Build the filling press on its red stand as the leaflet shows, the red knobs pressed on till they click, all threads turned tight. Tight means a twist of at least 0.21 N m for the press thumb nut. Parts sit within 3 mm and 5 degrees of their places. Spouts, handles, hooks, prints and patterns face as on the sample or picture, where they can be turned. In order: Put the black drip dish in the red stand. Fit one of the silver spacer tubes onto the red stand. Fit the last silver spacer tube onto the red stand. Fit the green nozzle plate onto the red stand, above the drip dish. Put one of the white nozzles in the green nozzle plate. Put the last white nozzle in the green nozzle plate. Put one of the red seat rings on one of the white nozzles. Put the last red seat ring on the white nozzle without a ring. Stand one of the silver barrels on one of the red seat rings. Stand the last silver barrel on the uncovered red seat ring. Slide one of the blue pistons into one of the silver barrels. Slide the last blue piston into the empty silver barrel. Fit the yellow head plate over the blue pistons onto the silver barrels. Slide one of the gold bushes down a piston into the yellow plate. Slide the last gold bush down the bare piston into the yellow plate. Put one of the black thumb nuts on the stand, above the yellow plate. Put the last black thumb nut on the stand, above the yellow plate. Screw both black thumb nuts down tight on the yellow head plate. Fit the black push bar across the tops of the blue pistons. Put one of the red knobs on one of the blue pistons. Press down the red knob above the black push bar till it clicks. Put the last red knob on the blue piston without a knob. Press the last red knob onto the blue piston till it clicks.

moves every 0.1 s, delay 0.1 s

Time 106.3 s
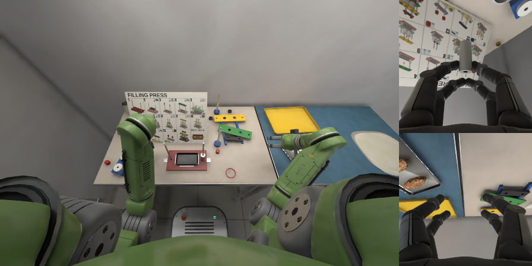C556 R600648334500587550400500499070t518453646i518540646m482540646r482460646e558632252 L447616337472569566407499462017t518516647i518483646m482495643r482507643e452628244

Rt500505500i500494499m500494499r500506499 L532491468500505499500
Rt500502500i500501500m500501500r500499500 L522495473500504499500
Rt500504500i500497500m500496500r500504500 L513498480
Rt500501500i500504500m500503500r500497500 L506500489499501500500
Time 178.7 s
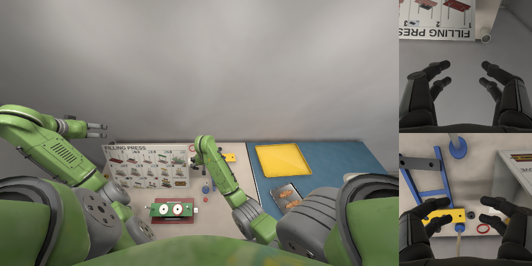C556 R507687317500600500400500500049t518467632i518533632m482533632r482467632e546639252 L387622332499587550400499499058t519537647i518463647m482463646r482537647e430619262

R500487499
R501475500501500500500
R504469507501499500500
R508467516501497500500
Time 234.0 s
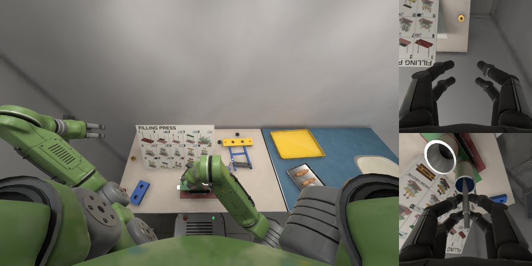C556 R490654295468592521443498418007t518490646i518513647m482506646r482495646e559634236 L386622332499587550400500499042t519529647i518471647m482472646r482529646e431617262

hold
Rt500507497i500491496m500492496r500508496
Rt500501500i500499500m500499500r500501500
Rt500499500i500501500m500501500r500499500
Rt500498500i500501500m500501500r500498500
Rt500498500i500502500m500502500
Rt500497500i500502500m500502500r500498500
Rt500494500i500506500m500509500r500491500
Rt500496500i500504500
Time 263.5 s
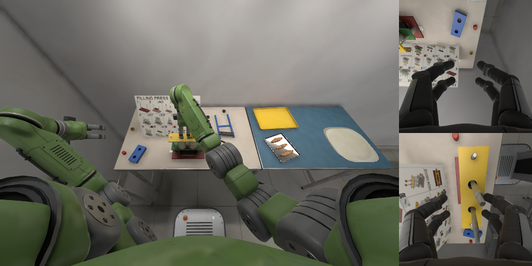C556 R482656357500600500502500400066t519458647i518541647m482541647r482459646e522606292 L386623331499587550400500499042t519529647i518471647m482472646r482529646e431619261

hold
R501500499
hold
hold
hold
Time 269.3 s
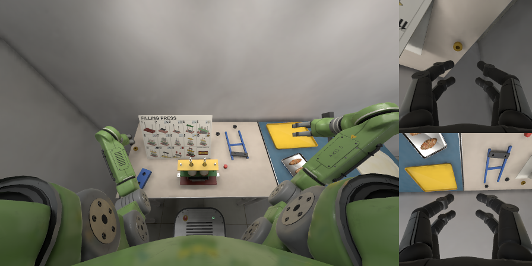C556 R615622333499587550400500499041t519472647i518529647m482528647r482471647e573616261 L388679348475590536417500444042t519529647i518471647m482472646r482529646e442640259

hold
hold
L503498496 B500500500
L503508501500497500500
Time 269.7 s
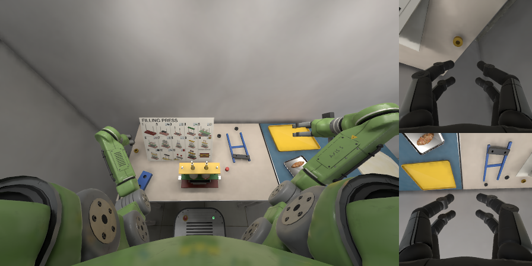C556 R615621334499587550400500499041t519472647i518529647m482528647r482471647e572616263 L387679349475590537417500444042t519529647i518471647m482472646r482529646e441640261

L503523509499493500500
L504533515499490499500
L507535516499488499500
L506529510500490499500
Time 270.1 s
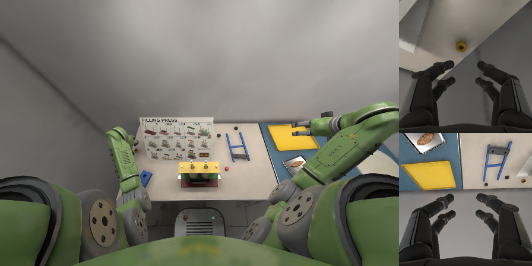C556 R615622335499587550400500499041t519472647i518529647m482528647r482471647e573616263 L390692353471591531426500433042t519529647i518471647m482472646r482529646e441641264

L503520503501494500500
L502509498
L501502497
hold
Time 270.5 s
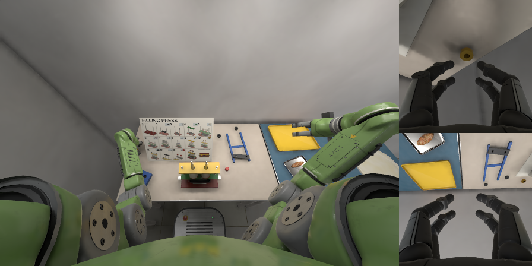C556 R615621334499587550400500499041t519472647i518529647m482528647r482471647e572616263 L390697355470590530430500429042t519529647i518471647m482472646r482529646e441641266

hold
hold
hold
L500500500
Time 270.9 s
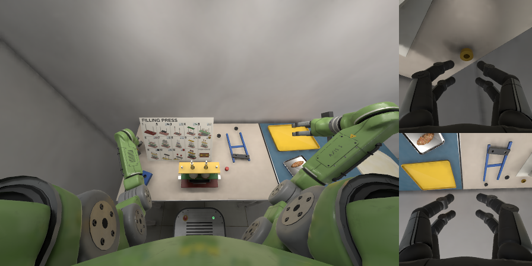C556 R615622334499587550400500499041t519472647i518529647m482528647r482471647e572616263 L390697355470590530429500429042t519529647i518471647m482472646r482529646e441641265

L500501499
L500501499
hold
hold
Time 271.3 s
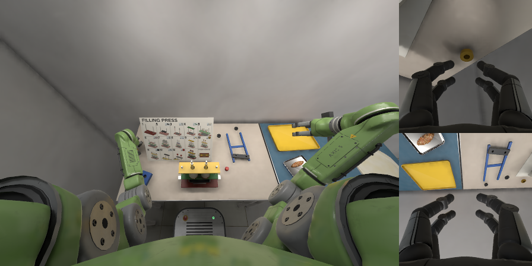C556 R615622334499587550400500499041t519472647i518529647m482528647r482471647e572616263 L390698355470590530429500429042t519529647i518471647m482472646r482529646e441641266

L499501500
L497507500
L496514500499500499500
L498516499
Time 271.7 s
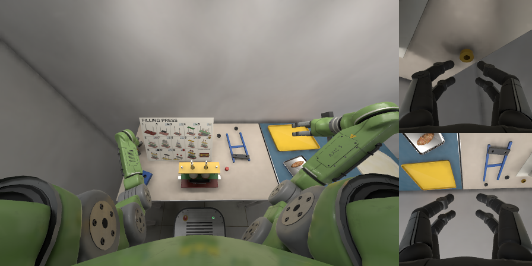C556 R615622334499587550400500499041t519472647i518529647m482528647r482471647e572616263 L389701355470591529429500429042t519529647i518471647m482472646r482529646e440641267

L499514499500500500500
L499508499
L500503498
hold
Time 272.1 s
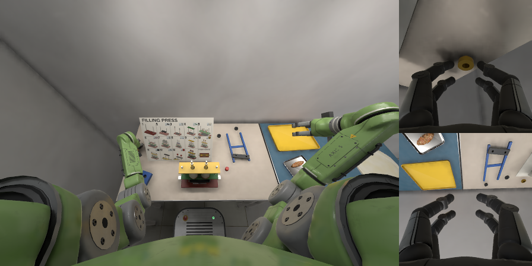C556 R615622334499587550400500499041t519472647i518529647m482528647r482471647e572616263 L389705355470591529429500429042t519529647i518471647m482472646r482529646e440641267

hold
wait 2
Lt500494500i500505500m500505500r500495500
Lt500488500i500511500m500511500r500489500
Lt500497499i500504499m500503499r500496499
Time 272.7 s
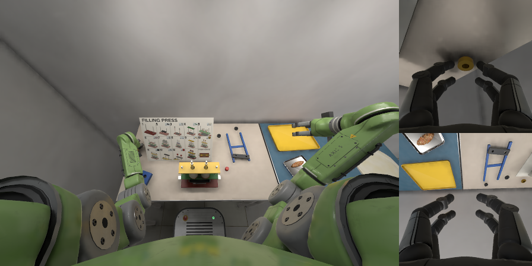C556 R615622334499587550400500499041t519472647i518529647m482528647r482471647e572616263 L389705355470591529429500429032t519523647i518475647m482475646r482525647e440641267

Lt500494498i500510498m500510498r500490498
Lt500496500i500503500m500503500r500497500
Lt500496501i500503501r500497501
Lt500501500i500501500m500498501r500501501
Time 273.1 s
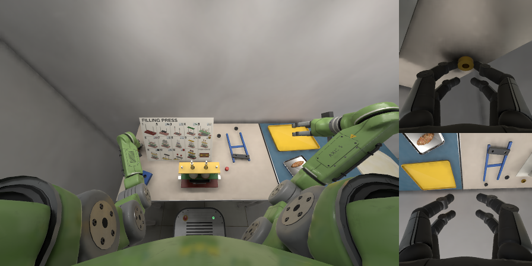C556 R615622334499587550400500499041t519472647i518529647m482528647r482471647e572616263 L389705355470591529429500429025t519520647i518479647m482482646r482519646e440641267

Lt500497498i500509497m500505498r500495498
Lt500492496i500515494m500512495r500488495
Lt500489496i500516494m500514495r500486495
hold
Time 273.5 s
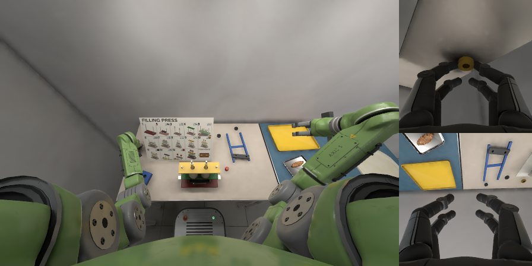C556 R615622334499587550400500499041t519472647i518529647m482528647r482471647e572616263 L389705355470591529429500429023t519520646i518481646m482491642r482509643e440641267

Lt500488496i500516495m500506498r500494498
hold
Lm500503499
hold
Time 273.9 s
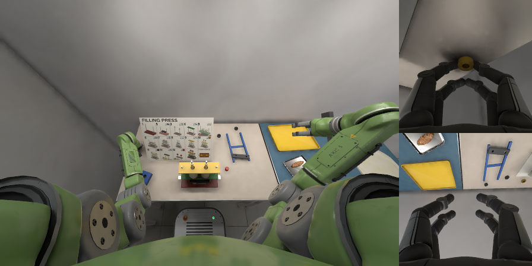C556 R615622334499587550400500499041t519472647i518529647m482528647r482471647e572616263 L389705355470591529429500429022t519519646i518481646m482493642r482506642e440641267

hold
L500485499500501500500
L502469498500503500500
L507456492500507500500
L514448484500511500500
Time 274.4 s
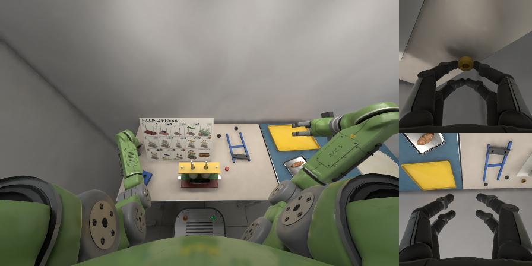C556 R615622334499587550400500499041t519472647i518529647m482528647r482471647e572616263 L390697354471591530427500432022t519519646i518481646m482493642r482506642e442641264

L525446479500515500500
L534449476500517500500
L541455476500518500500
L545459478499518500500
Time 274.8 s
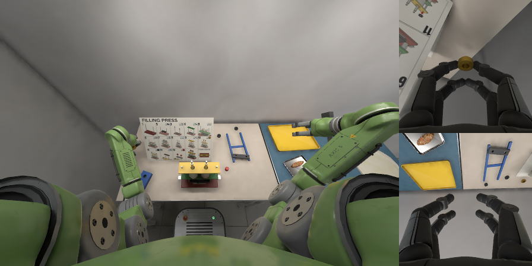C556 R615622334499587550400500499041t519472647i518529647m482528647r482471647e572616263 L402674346478590537414500450022t519519646i518481646m482493642r482506642e447641254

L549463479499518499500
L552466480499519499500
L554468480499520499500
L555469481500520499500
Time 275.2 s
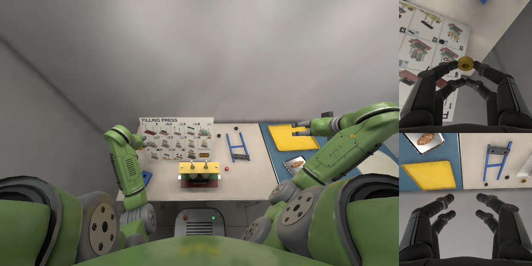C556 R615622335499587550400500499041t519472647i518529647m482528647r482471647e572616263 L424659337489591541403499475022t519519646i518481646m482493642r482506642e451638246

L556471481500521499500
L557473481499522499500
L557476481499523499500
L558477481500524499500
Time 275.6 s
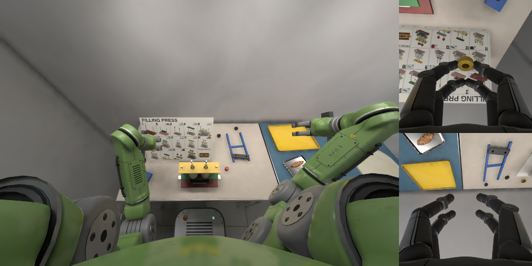C556 R615622335499587550400500499041t519472647i518529647m482528647r482471647e572616263 L449646330502591542400500506022t519519646i518481646m482493642r482506642e452634241

L559478480500525499500
L558481479500527499500
L558484477500529499500
L556487475500530499500
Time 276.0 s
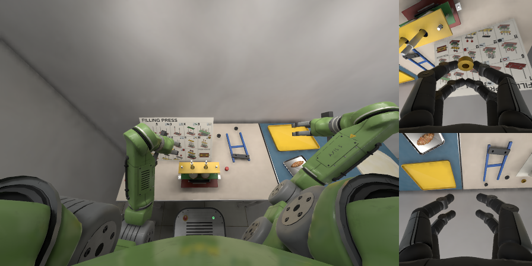C556 R615622335499587550400500499041t519472647i518529647m482528647r482471647e572616263 L474638321517591539409499542022t519519646i518481646m482493642r482506642e451630239

L547492476499529499500
L536496478499526499500
L524501483500521499500
L513504488500515499500
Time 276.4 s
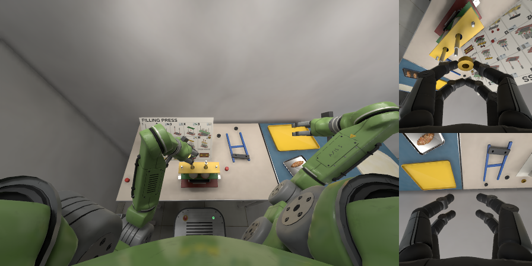C556 R615622335499587550400500499041t519472647i518529647m482528647r482471647e572616263 L493635312531591528433500574022t519519646i518481646m482493642r482506642e450628240

L505503494
L501501497500502500500
L499499499500501500500
L499499499
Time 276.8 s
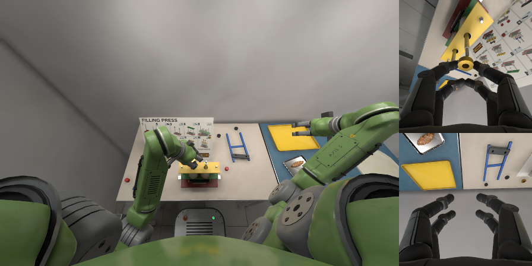C556 R615622335499587550400500499041t519472647i518529647m482528647r482471647e572616263 L496636310534591525440500580022t519519646i518481646m482493642r482506642e450628240

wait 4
L499500498
hold
hold
L499499499
hold
L498500499
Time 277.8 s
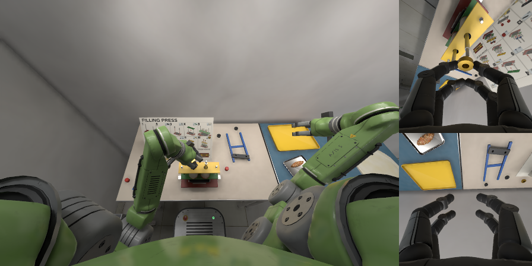C556 R615622335499587550400500499041t519472647i518529647m482528647r482471647e572616263 L496636309534591525441500580022t519519646i518481646m482493642r482506642e450628239

L497502500
L497504501499500501500
L498505500
L499505499e498500496
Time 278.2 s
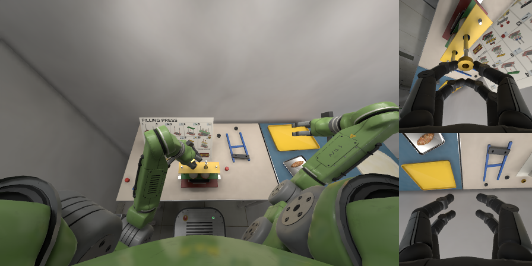C556 R615622335499587550400500499041t519472647i518529647m482528647r482471647e572616263 L495638310533591524441501581022t519519646i518481646m482493642r482506642e450628239

L499505499
L499505499t500489497i500517494
L499505498
L499505499
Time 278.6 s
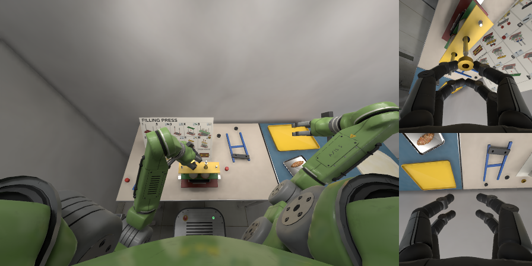C556 R615622335499587550400500499041t519472647i518529647m482528647r482471647e572616263 L495640310533591524441501581022t519519647i518481646m482493642r482506642e450629238

L499505499
L499505499
L500505499
L499505499t500490496i500515494m500502499r500498499
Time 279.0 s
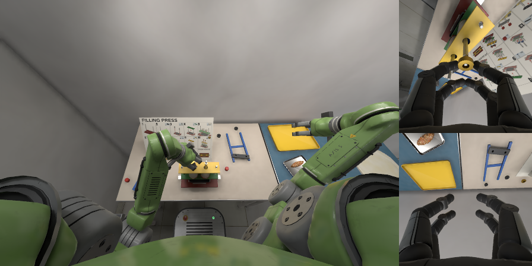C556 R615622335499587550400500499041t519472647i518529647m482528647r482471647e572616263 L495643310533591524441500580022t519519647i518481646m482493642r482506642e450630238

L499505498
L499505498i500515495m500501500r500499500
L499505499t500489496i500516494m500503499r500497499
hold
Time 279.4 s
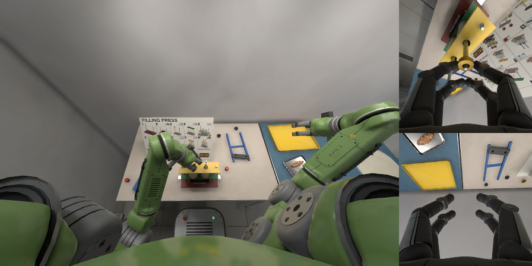C556 R615622335499587550400500499041t519472647i518529647m482528647r482471647e572616263 L495645310533591524441500580022t519520646i518481646m482493642r482507642e449631237

hold
hold
L500511499501500500500
L500524499
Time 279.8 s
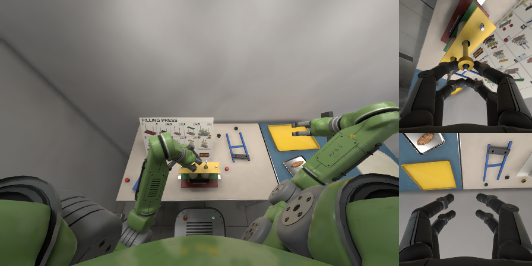C556 R615622335499587550400500499041t519472647i518529647m482528647r482471647e572616263 L495647310533591524441500581022t519520647i518481646m482493642r482507642e449632236

L500529499501500500500
L500530499501500500500
L500524500
L500516499501500500500
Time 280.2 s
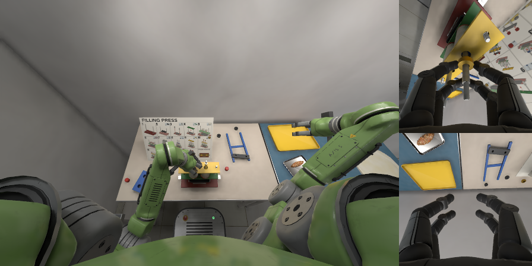C556 R615622335499587550400500499041t519472647i518529647m482528647r482471647e572616263 L496659310533591525441499581022t519520646i518481646m482493642r482507642e447637232

L499508499
hold
hold
Lt500491497i500512496r500498499
Lt500497499i500504499m500501500r500499500
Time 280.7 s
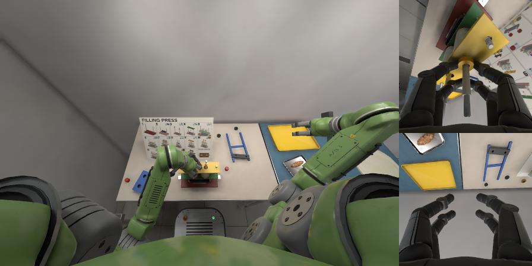C556 R615622335499587550400500499041t519472647i518529647m482528647r482471647e572616263 L496661310533591526441499580022t519520647i518481646m482493642r482507642e446637231

Lt500501500i500499500m500499500r500501500
Lt500501500i500499500
Lt500502500i500498500m500498500r500502500
Lt500502500i500498500m500497500r500503500
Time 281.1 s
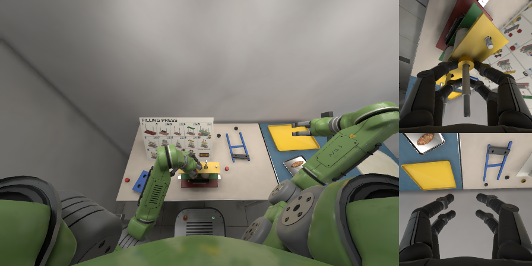C556 R615622335499587550400500499041t519472647i518529647m482528647r482471647e572616263 L496661310533591526441499580026t519521647i518480646m482492642r482508642e446637231

Lt500506500i500494500m500491501r500509501
Lt500508500i500491501m500486503r500514503
Lt500508500i500490501m500486504r500514504
Lt499506500i500491501m500489503r500511503
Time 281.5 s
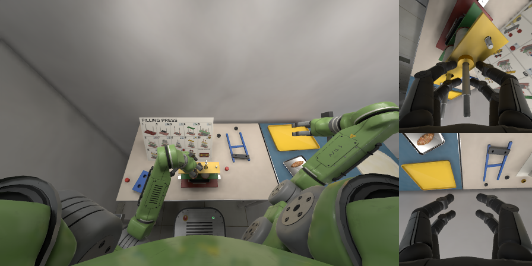C556 R615622335499587550400500499041t519472647i518529647m482528647r482471647e572616263 L496661310533591526441499581038t519529647i518474646m482480645r482520645e446637231

Lt500499500i500492501
Lt500497500i500493501
Lt500496500m500498500r500502500
hold
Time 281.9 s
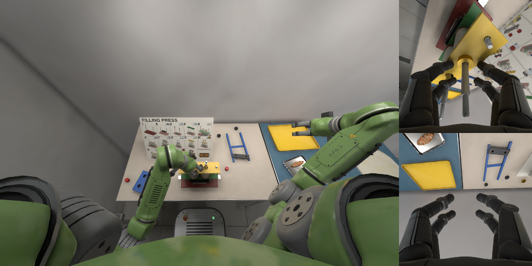C556 R615622335499587550400500499041t519472647i518529647m482528647r482471647e572616263 L496661310533591526441499581042t519528647i518469646m482474646r482526646e446637231

hold
L492493493i500497501
L482484486t500501500m500499500r500501500
L473474480500498500500i500503500
L466467476500496500500i500504500m500498500r500502500
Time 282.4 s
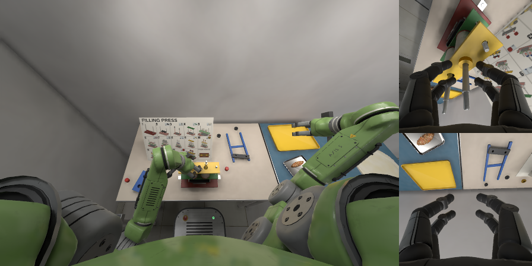C556 R615622335499587550400500499041t519472647i518529647m482528647r482471647e572616263 L491657306533591526440499580045t518527647i518467647m482473646r482527646e445634225

L462460478500492501500t500501500i500504500
L462457486499487502500i500503500e509481490
L471464511497479502500
L480475539497473503500
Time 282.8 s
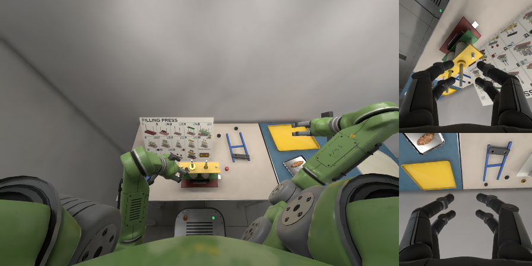C556 R615621335499587550400500499041t519472647i518529647m482528647r482471647e572616264 L475640301528591530429499570041t518528647i518471647m482471646r482528646e449627223

L484486556497473503500
L484494561498476502500e508491552
L479498560500479501500e507490547
L471499556501481500500e504494544
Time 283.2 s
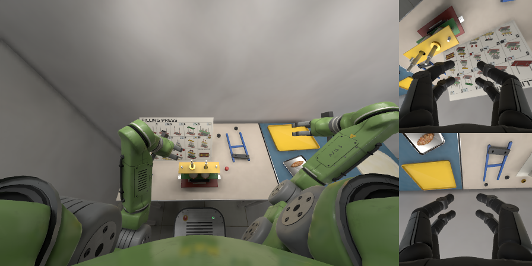C556 R615622335499587550400500499041t519472647i518529647m482528647r482471647e572616263 L468635323513594533408499539041t518529647i518471647m482471646r482529646e452623244

L461498548502483500500
L452497541503485500500
L445497530504487500500
L439497520504490500500
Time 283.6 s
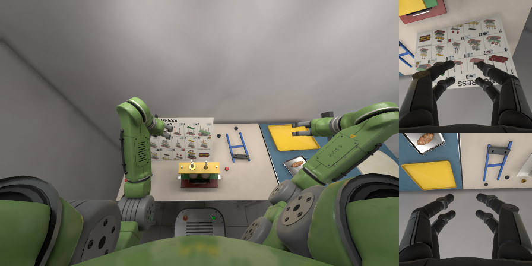C556 R615622335499587550400500499041t519472647i518529647m482528647r482471647e572616263 L450635344505593536401499516041t518529647i518471647m482471646r482529646e450622260

L436497509504492500500
L435496500505493500500
L436495492505495500500
L437496485504496501500
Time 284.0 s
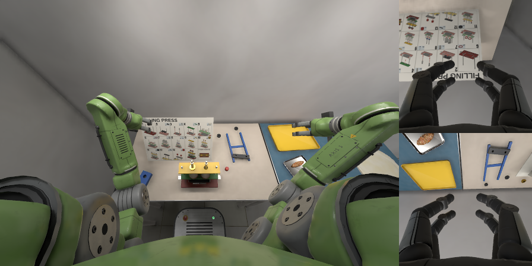C556 R615622334499587550400500499041t519472647i518529647m482528647r482471647e572616263 L423633347502591542400500505041t518529647i518471647m482471646r482529646e443622263

L439497480504497501500
L442498476504498500500
L450499475503498500500
L459501477503498500500
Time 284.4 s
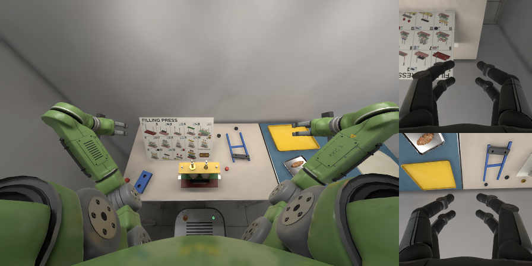C556 R615621335499587550400500499041t519472647i518529647m482528647r482471647e572616263 L397632339501588547400500501041t518529647i518471647m482471646r482529646e436622261

L471503481
L481504486501499501500
L490502492
hold
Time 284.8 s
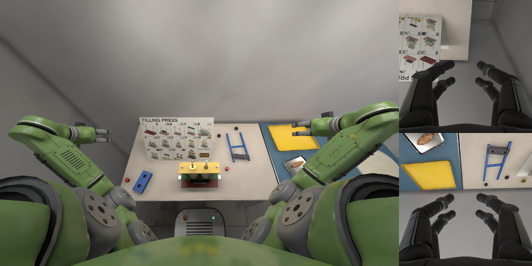C556 R615621335499587550400500499041t519472647i518529647m482528647r482471647e573616263 L386633332500587550400500499041t518529647i518471647m482471646r482529646e434623259

hold
hold
hold
R508499498499499494500 L500500499
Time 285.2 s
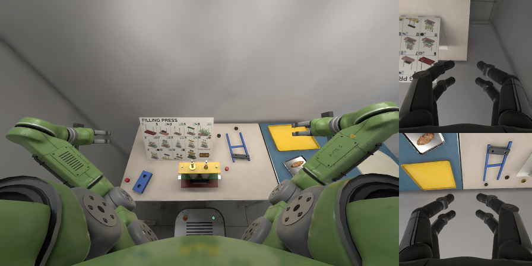C556 R615621335499587550400500499041t519472647i518529647m482528647r482471647e572616263 L386633332499587549400500499041t518529647i518471647m482471646r482529646e433623259

R518501496497498488500
R531504495494496479500
R543506495491494471500
R554501494487491463500
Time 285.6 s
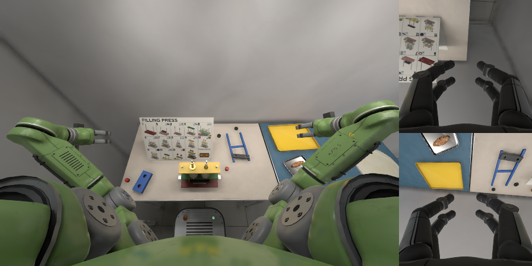C556 R626623333517588544403522493041t519472647i518529647m482528647r482471647e573617265 L386633332499587549400500499041t518529647i518471647m482471646r482529646e434623259

R561493493483489456500
R560481493479487453500
R553471496477487453500
R544461500476487454500
